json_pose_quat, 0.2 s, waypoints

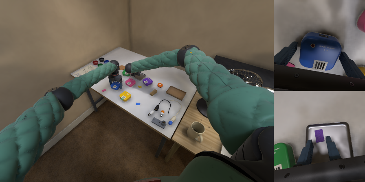R 1026 -350 781, 46 -48 -75, -73 -69 0, 31. L 941 -111 772, -6 6 -100, -73 -68 0, 102. Camera 145 -31 1525, 64 -23 -73, -33 -94 0
{"right": {"position": [1.026, -0.350, 0.781], "rotation": [0.141, 0.858, -0.369, 0.327], "gripper": 0.031}, "left": {"position": [0.941, -0.111, 0.772], "rotation": [0.017, -0.916, 0.398, 0.041], "gripper": 0.102}}

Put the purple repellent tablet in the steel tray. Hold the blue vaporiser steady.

{"right": {"position": [1.018, -0.344, 0.807], "rotation": [0.133, 0.861, -0.377, 0.315], "gripper": 0.071}, "left": {"position": [0.942, -0.110, 0.772], "gripper": 0.103}}
